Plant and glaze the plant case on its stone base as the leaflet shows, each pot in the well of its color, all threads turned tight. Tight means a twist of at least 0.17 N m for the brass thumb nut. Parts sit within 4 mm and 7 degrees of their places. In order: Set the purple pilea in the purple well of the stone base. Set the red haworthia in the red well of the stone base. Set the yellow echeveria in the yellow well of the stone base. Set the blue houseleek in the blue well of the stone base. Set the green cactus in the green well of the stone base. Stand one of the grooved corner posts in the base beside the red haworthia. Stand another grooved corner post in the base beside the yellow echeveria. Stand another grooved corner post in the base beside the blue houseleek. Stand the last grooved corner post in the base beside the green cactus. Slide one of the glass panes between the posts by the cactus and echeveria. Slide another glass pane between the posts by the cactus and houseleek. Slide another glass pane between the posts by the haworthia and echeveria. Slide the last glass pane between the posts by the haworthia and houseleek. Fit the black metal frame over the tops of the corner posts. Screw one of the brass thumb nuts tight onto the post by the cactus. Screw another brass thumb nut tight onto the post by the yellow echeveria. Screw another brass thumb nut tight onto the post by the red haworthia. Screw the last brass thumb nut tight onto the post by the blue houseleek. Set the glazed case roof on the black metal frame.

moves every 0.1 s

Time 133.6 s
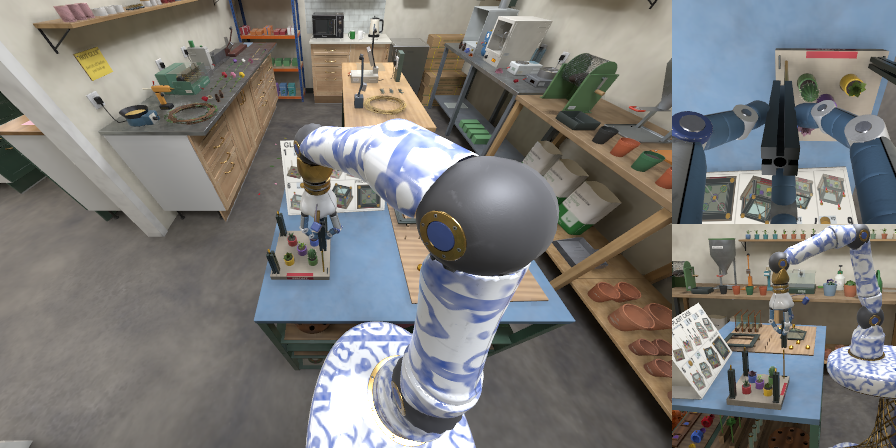C549 R489620346500600496413503548016t500480646i513508646m490505646e530536281 E500549

R497504502498497501500
R497503502
R499501500500499500500
hold
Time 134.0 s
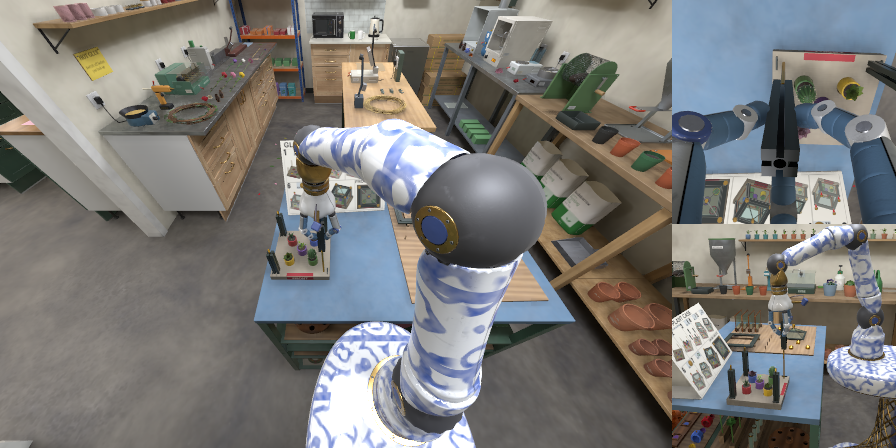C549 R489621347500600494411503546016t500480646i513508646m490505646e530536283 E500549

R500499500
hold
hold
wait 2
R500501499501499500500
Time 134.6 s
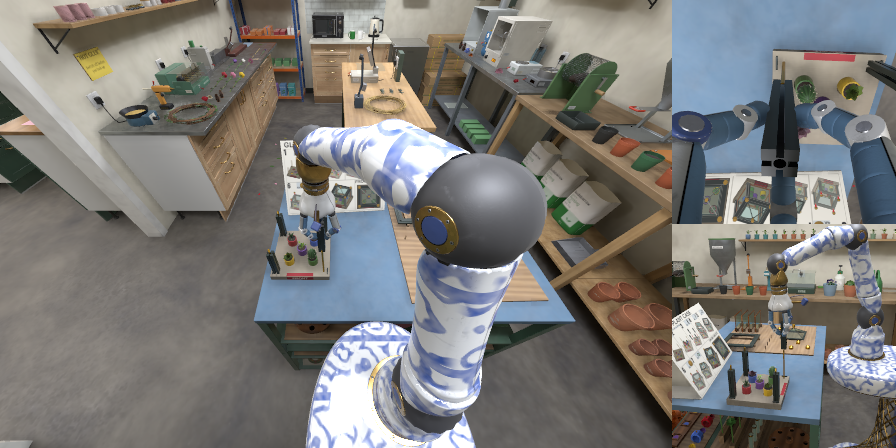C549 R488621347500600494411503546016t500480646i513508646m490505646e530536283 E500549

R500503499
R500504500
R500505500t499510496i491490494m507496497
R500505500
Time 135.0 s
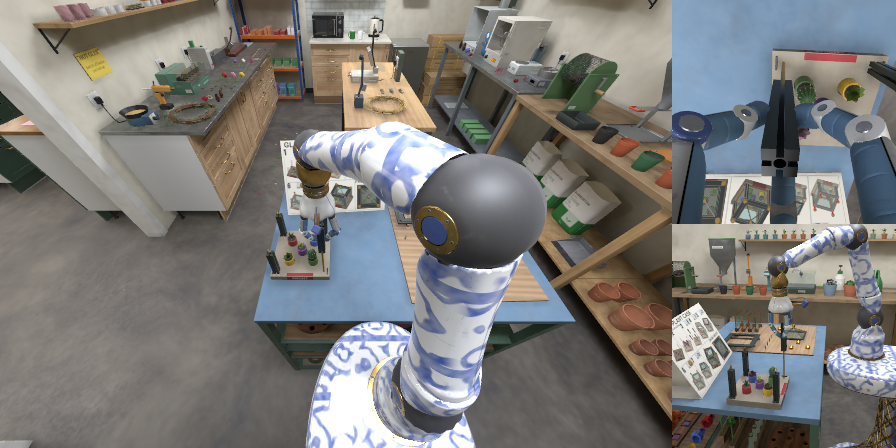C549 R488623346500600495411502545016t500480646i513508646m490505646e530536283 E500549

R500505500
R501505500
R501506500
R500505500
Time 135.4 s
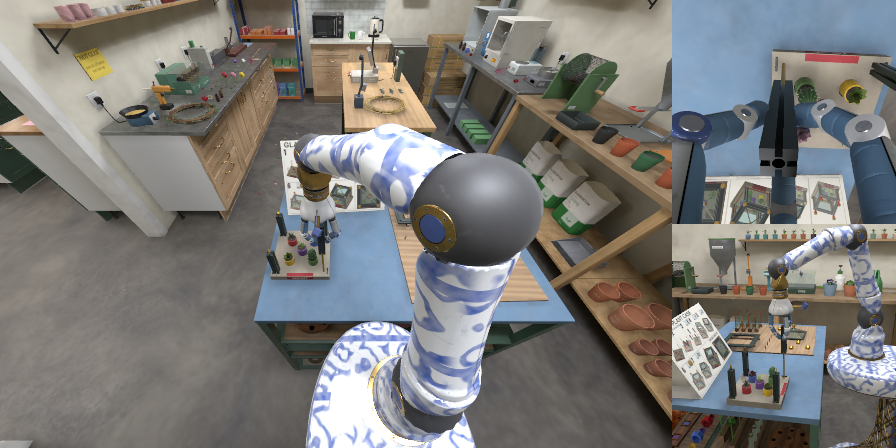C549 R488625347500600495411502545015t500480646i514507646m490505646e529536284 E500549

R500499500
hold
hold
hold
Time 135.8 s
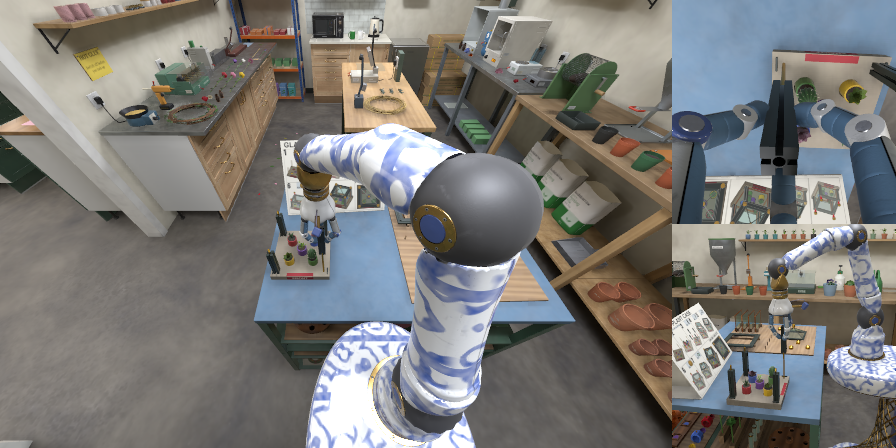C549 R489625347500600495411502545016t500480646i514507646m490505646e529536284 E500549

hold
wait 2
R499500500
R498500501
hold
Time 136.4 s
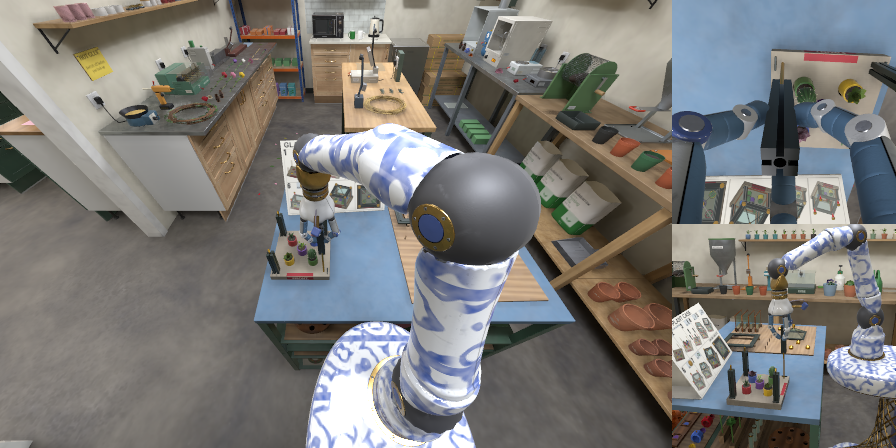C549 R488625347500600495411502545016t500480646i514507646m490505646e529536284 E500549

hold
R501500499
R502500499
R503500499
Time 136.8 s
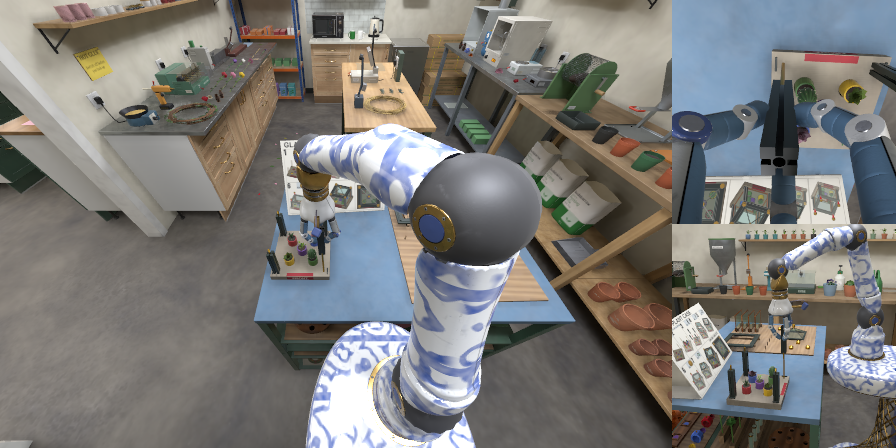C549 R488625347500600495411502545016t500480646i514507646m490505646e529536284 E500549

R502500499
R500500500
R499501500
R499500500
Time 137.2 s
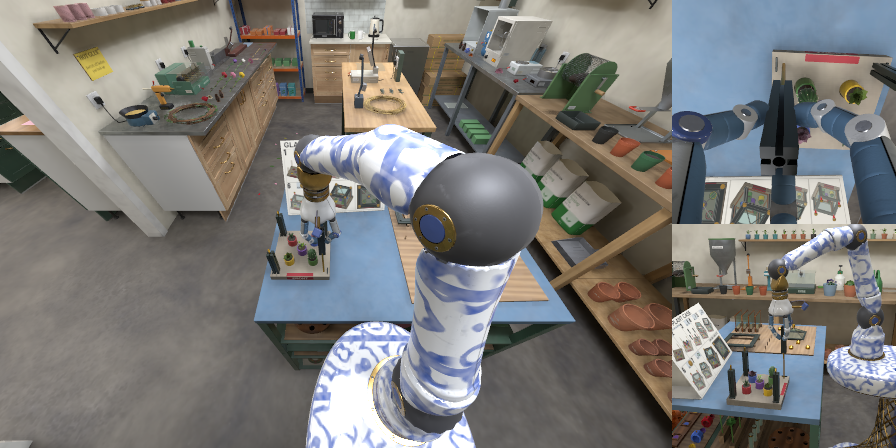C549 R489625346500600495411502545016t500480646i514507646m490505646e529536284 E500549

Rt499511495m506496496
hold
R500500500
R500504500
R500511500
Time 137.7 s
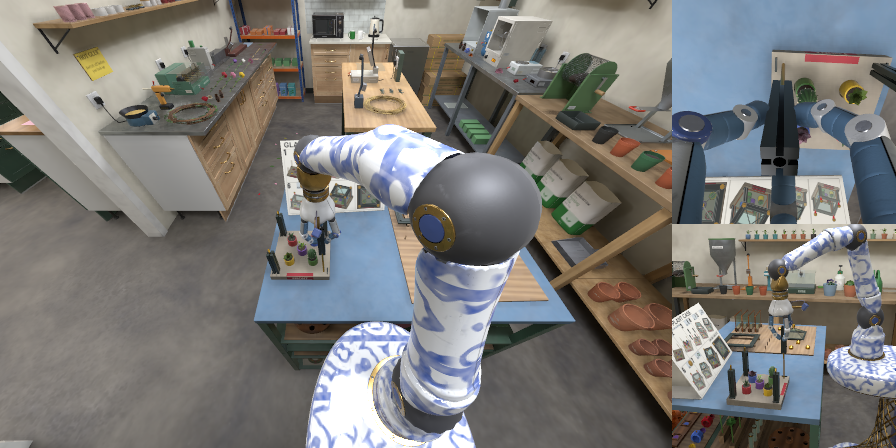C549 R488626347500600495411502545016t500480646i514507646m490505646e529536284 E500549

R500519501500501500500
R500527501499501500500
R499533501499501500500
R499535500
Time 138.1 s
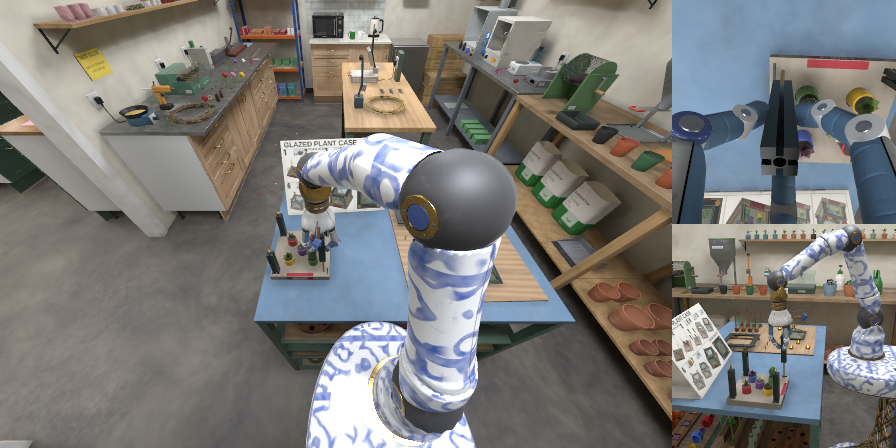C549 R488637347500600494411503546016t500480646i514507646m490505646e528538289 E500549

R499533500
R499532500
R499528500
R499521500
